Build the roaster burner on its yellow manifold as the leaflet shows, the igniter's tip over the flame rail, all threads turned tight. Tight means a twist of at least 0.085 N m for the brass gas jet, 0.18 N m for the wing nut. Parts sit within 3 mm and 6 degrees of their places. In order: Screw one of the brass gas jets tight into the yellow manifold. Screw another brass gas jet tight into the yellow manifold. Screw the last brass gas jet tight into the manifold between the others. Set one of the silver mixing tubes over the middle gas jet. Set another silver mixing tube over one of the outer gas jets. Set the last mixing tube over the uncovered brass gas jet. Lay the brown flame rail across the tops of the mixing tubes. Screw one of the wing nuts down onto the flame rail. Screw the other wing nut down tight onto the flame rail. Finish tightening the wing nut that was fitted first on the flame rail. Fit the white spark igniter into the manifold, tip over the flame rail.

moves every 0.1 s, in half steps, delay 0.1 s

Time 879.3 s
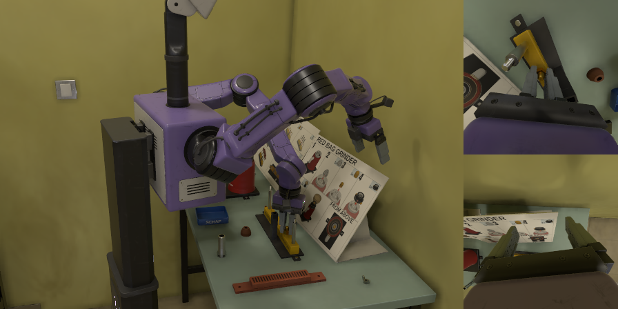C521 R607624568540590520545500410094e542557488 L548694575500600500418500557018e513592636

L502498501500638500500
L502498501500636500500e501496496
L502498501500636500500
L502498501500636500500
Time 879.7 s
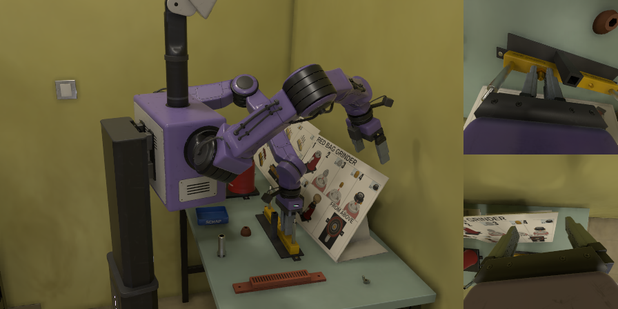C521 R607624568540590520545500410094e542556488 L548694575500600500485500599018e514592636

L502498501500638500500
L502498501500614500500
L502498501500570500500
L502498501500530500500
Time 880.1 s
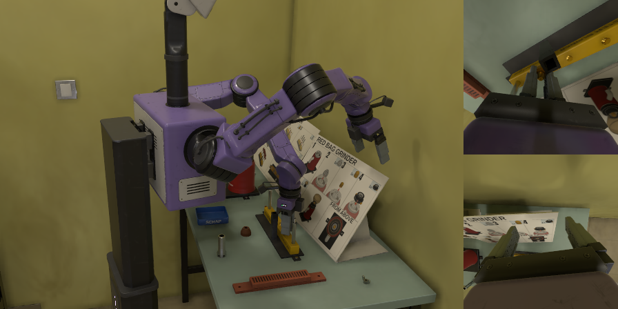C521 R607624568540590520545500410094e542556488 L548694575499600500556500583018e514592636

hold
hold
hold
L502498501500498500510
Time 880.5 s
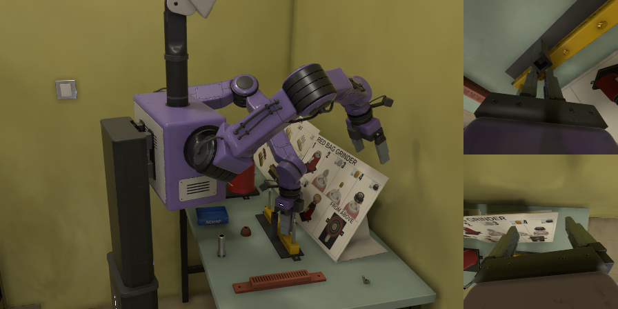C521 R607624568540590520545500410094e542556488 L548694575499600500562500579018e514593636

L502498501500498500509
hold
hold
L498500499500476500500
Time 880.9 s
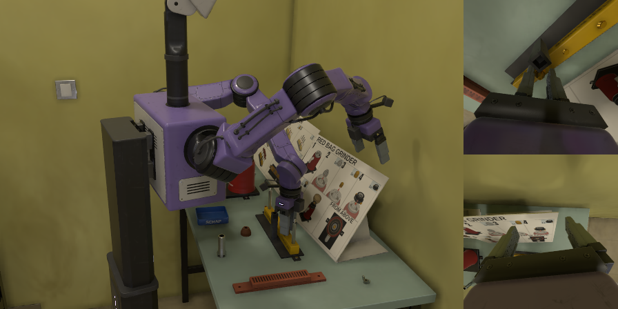C521 R607624568540590520545500410094e542556488 L548694576499600500561500579027e514592636

L498500499501436498500
L498500499501396498500e498494499
L500500500500374500500
L499498502500368500500
